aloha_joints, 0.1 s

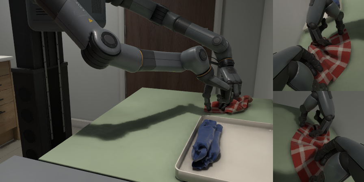R joints 41 4 -62 66 16 -51 38, 575 146 17, 0 0 -100, 83 56 0, 35, tips 17 21 124, 26 73 125, 6 73 124, -13 40 67. L joints 43 56 -60 75 103 -42 -52, 611 268 18, 0 0 -100, -51 86 0, 28, tips 16 -25 124, 25 -68 125, 6 -69 124, -13 -41 66. Torso joints 726. Base. Camera 636 -839 333, -35 90 -26, 93 36 0
[0.756, 0.982, -1.053, 1.306, 1.802, -0.733, -0.901, 0.29, 0.016, -0.025, 0.124, 0.025, -0.068, 0.125, 0.006, -0.069, 0.124, -0.013, -0.041, 0.066, 0.723, 0.062, -1.087, 1.151, 0.279, -0.886, 0.668, 0.37, 0.017, 0.021, 0.124, 0.026, 0.073, 0.125, 0.006, 0.073, 0.124, -0.013, 0.040, 0.067, 0.726, 0.000, 0.000, 0.000]

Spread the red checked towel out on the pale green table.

[0.754, 0.976, -1.053, 1.295, 1.804, -0.735, -0.909, 0.29, 0.017, -0.024, 0.124, 0.025, -0.069, 0.125, 0.006, -0.068, 0.125, -0.013, -0.041, 0.067, 0.724, 0.059, -1.088, 1.143, 0.282, -0.883, 0.667, 0.38, 0.017, 0.021, 0.124, 0.025, 0.073, 0.125, 0.006, 0.073, 0.124, -0.013, 0.040, 0.067, 0.725, 0.000, 0.000, 0.000]
